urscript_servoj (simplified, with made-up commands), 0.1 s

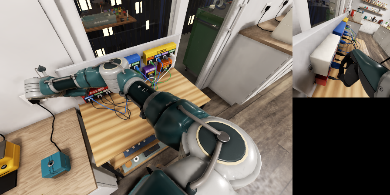R joints 80 11 -95 60 51 -114 163, 651 -133 174, 32 -23 -92, -36 -93 11, 0, tips 16 38 105, 19 53 107, 7 45 63, -10 43 56, -22 42 51. Torso joints 756. Base. Head -46 52. Camera 106 -55 671, 43 -45 -78, -72 -70 0
servoj([1.4011, 0.1951, -1.6579, 1.0443, 0.8875, -1.9924, 2.8396])
rq_move(255)
set_thumb([0.016, 0.038, 0.105])
set_index([0.019, 0.053, 0.107])
set_middle([0.007, 0.045, 0.063])
set_ring([-0.010, 0.043, 0.056])
set_little([-0.022, 0.042, 0.051])
set_torso([0.756])
set_base([0.000, 0.000, 0.0000])
set_head([-0.7998, 0.9003])

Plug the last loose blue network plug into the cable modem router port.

servoj([1.4016, 0.2029, -1.6523, 1.0663, 0.8912, -2.0061, 2.8488])
set_thumb([0.019, 0.049, 0.099])
set_index([0.021, 0.042, 0.101])
set_little([-0.021, 0.041, 0.052])
